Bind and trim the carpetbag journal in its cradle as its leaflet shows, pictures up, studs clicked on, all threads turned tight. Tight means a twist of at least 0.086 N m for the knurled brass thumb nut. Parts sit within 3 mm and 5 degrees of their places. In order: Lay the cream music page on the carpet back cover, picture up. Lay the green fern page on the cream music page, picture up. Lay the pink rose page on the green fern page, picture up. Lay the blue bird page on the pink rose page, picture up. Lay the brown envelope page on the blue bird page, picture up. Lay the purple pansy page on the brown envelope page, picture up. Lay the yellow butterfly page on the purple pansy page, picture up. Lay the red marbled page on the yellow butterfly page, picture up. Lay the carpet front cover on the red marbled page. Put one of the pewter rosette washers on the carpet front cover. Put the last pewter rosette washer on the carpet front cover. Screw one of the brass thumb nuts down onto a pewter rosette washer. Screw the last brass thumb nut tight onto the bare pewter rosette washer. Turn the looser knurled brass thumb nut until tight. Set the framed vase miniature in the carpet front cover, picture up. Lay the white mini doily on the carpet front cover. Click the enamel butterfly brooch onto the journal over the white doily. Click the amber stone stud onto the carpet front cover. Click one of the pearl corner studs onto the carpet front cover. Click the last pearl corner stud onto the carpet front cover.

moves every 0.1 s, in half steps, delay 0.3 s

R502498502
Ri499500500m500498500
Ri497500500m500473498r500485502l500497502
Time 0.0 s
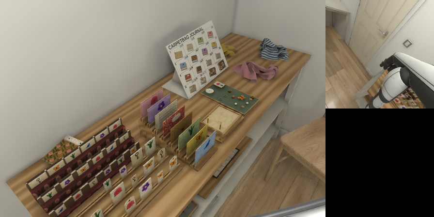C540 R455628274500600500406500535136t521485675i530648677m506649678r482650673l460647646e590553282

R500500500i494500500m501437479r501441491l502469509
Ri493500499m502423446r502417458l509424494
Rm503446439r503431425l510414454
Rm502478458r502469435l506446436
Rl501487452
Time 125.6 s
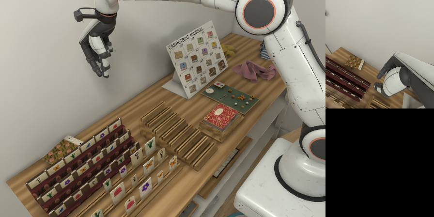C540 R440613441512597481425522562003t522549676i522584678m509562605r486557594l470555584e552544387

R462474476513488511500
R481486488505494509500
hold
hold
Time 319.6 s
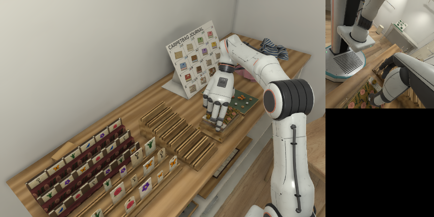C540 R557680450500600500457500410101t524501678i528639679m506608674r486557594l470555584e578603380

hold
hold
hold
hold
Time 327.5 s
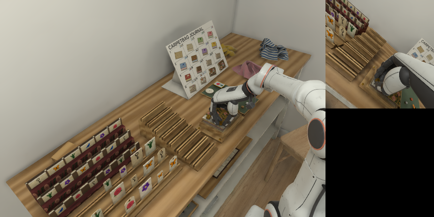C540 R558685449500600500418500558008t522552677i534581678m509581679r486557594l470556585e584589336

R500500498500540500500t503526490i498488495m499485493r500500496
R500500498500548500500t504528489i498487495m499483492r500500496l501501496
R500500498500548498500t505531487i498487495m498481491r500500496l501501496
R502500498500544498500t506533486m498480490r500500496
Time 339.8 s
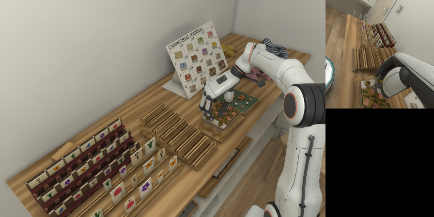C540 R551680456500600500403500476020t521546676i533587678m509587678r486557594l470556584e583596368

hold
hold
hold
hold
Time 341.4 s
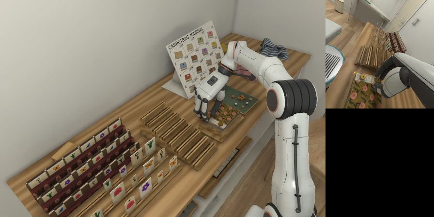C540 R546685460500600500413500451020t522546676i533587678m509587678r486557594l470556584e580602380

R500500498t500504500i500494500m500495500
R500498498
Ri500494499m500495500
Rt500504500i500494499m500495500
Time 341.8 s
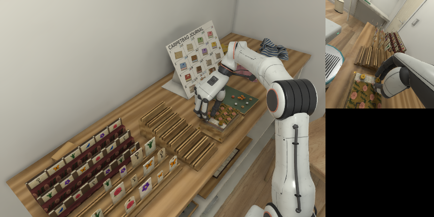C540 R546685460500600500413500451020t522546676i534587678m509587678r486557594l470556584e580602380

R500498498500502500500i500497500m500495500
R500498498500506500500t500503500i500501500m499500500
R502500498500516500500t499500500i500499500m500498499
R502500498500528500500t501512496i498493498m499493497r500500498l501500499
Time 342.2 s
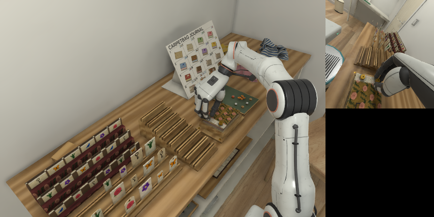C540 R546685460500600500413499451009t522550676i534580678m509581678r486557594l470556584e580602380

R502498498500546500500t503523491i497486495m499487494r500500496l501500496
R502498496502560500500t505533486i496482492m499483491r500500496
R502498496502564500500r500500496l501501496
R502498496502564500500m499482491r500500496l501501496
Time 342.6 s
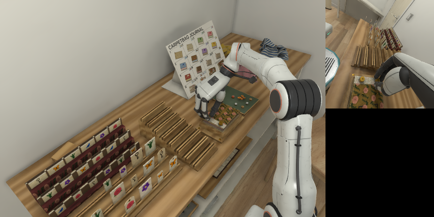C540 R546685460500600499406500465006t521552676i534579678m509580678r486557593l470556584e581601378

R502500496502566498500t508531487i496485494m499480490r500500496
R502500496502566498500r500501496l500501497
R502500496502564498500t511530488i497487495r500501496l500501497
R504500496502564498500
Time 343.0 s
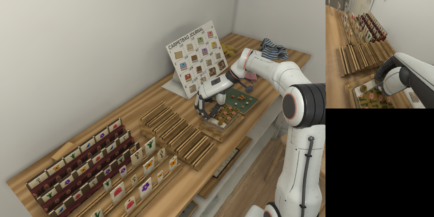C540 R546685460499600498401500513002t517555675i534576677m508582679r486557587l470557578e582595364

R504502496502566498500t513530488r499501496l500501497
R502502496500562498500
R502502496500556496500t515529488m496477488r499502498l500501498
R502502496500552496500
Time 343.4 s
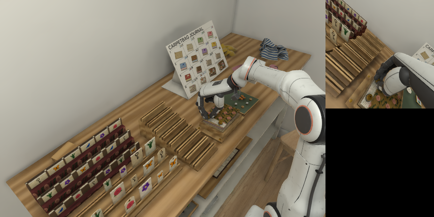C540 R546685460499600499419499558001t514556674i534574676m511583679r486558583l470558575e583591349

R502502498500548496500t517530487i497490495m497476487r500502499l500501499
R500500498500540498500
R500500498500530498500
R498500498500516498500i495486494m496479489r500501499
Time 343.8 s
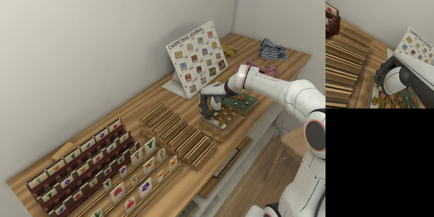C540 R546685459499600499449500586000t515556674i534574677m508582678r486559580l469559573e583589337

Rm495476488
R500500498498502500500
Rt515530487
R500502498498500500500
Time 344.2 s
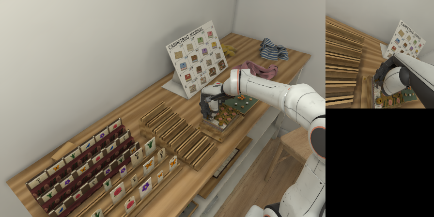C540 R546685459500600501466499594003t518555675i534576677m512582679r486560580l469560572e584589333

Rm493476487
R500502498498502500500
R500502500498506500500
R500500502500512500500t507528488i495481492m502500501
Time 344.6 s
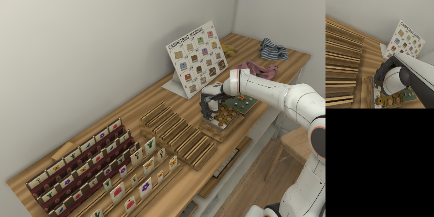C540 R546685459500600501466499594004t520554675i534577677m513582679r486561579l469560572e584589333

R504502504500520500500t495520491i496485494m501506505
R504502502500530500500t495521491i496484494m501504504
R502502502500536498500t491492505i501497501m502511509r500496514l501496513
R502502504500532498500t491492504i500497499m501511507l501496512
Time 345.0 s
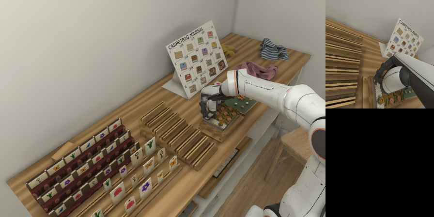C540 R545685458499600500473500596000t531565672i533577678m507561669r486561579l469560572e584589333

R502504504500524498500t492504498i498491496m501505503r500499507l501498507
R501506506500514498500t495522490i495482492m500495498r500501496l501501497
Rt495524489i495481493m500494498r500500496
Rr500500496l501501497
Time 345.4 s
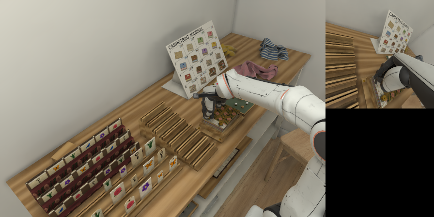C540 R545684458499600500496500600000t531566673i534577678m508563672r486557592l469556583e584589332

R504506504r500501496l501501497
Rt496522490r500500497l500500498
Rt494513494i496487494m500503500r499500500l501500500
Rt491494500i499501498m501514503r500499503l500499502
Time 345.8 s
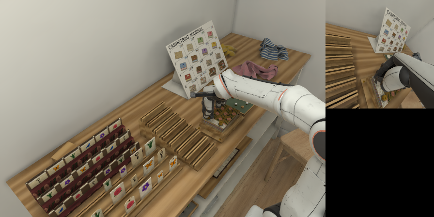C540 R545684459499600500500500600000t532568673i535576679m508561672r486558587l470557579e584589333

Rt489479504i499509500m501518504r499502506l500500505
Rt489475505i500510500m501527507r500501506
Rt487472506i500510500m501530509l500500504
Rt494487502i499506499m501528509r500500503
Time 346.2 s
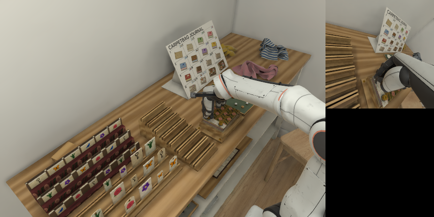C540 R545685458499600500500500600000t531568671i534578678m508563670r486557587l470557579e584589333

Rt500498500i499503499m501520505r500499502
Rt502503499i500499500m500501500l501499501
Rm500497500r500499501
Rt501502500m500494500
